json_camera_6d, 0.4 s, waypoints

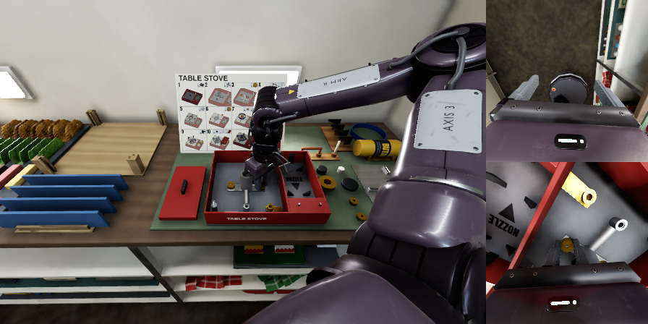R 61 72 643, 0 73 69, -77 44 -46, 24. L -539 344 182, 0 73 68, 16 -67 72, 110. Base. Head -36 43. Camera 538, 0 -73 -68
{"right": {"position": [0.061, 0.072, 0.643], "rotation": [0.637, 0.529, -0.560, -0.771, 0.436, -0.464], "gripper": 0.024}, "left": {"position": [-0.539, 0.344, 0.182], "rotation": [-0.988, -0.106, 0.114, 0.156, -0.672, 0.724], "gripper": 0.110}, "base": [0.000, 0.000, 0.000], "head": [-0.627, 0.751]}

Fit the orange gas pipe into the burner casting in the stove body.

{"right": {"position": [0.061, 0.071, 0.642], "rotation": [0.624, 0.536, -0.569, -0.782, 0.427, -0.454], "gripper": 0.039}, "left": {"position": [-0.539, 0.344, 0.181], "rotation": [-0.988, -0.107, 0.114, 0.156, -0.673, 0.723], "gripper": 0.110}, "base": [0.000, 0.000, 0.000], "head": [-0.627, 0.751]}
